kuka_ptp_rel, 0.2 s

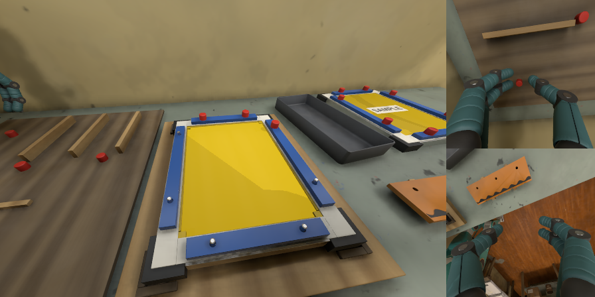R joints 87 108 -82 120 -76 79 -61, 334 -428 204, 0 0 -100, 1 -100 0, 60, tips 0 -39 145, 12 38 146, -12 38 146. L joints 45 93 -54 80 99 -72 9, 399 585 85, 1 0 -100, -99 -17 -1, 24, tips 0 21 146, 12 -20 146, -12 -20 147. Torso joints 483. Base. Head 12 41. Camera 190 17 246, 74 15 -66, 20 -98 0

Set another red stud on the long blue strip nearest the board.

R: GRIP(59.9)
L: PTP_REL {A1 -1.90, A2 -1.47, A3 -0.17, A4 -6.35, A5 1.46, A6 1.33, A7 -3.30}
L: GRIP(24.3)
